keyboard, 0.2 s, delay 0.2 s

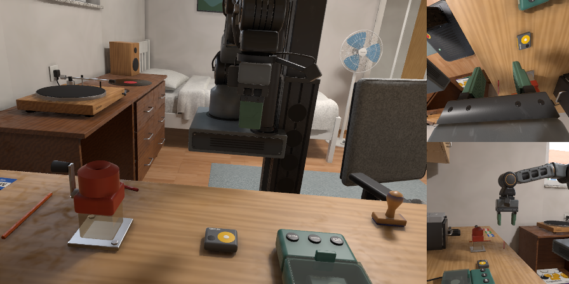R 81 153 578, 1 100 0, -16 0 -99, 54. Camera 371, 2 34 94, 100 -6 0

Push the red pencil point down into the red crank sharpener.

> a42 f18 w14 e2
